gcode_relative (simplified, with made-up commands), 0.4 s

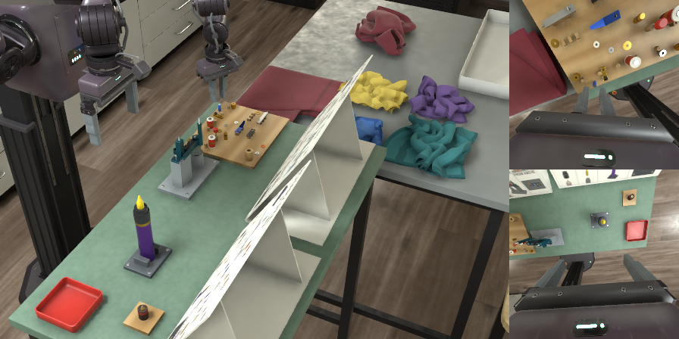R 441 -287 328, 0 0 -100, 0 -100 0, 110. L 365 249 59, -1 0 -100, -46 -89 0, 19. Base. Camera 1134 -1083 1047, -34 69 -63, 90 44 0

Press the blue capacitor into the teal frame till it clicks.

T2 G91 G1 X-0.3 Y1.2 Z-3.1
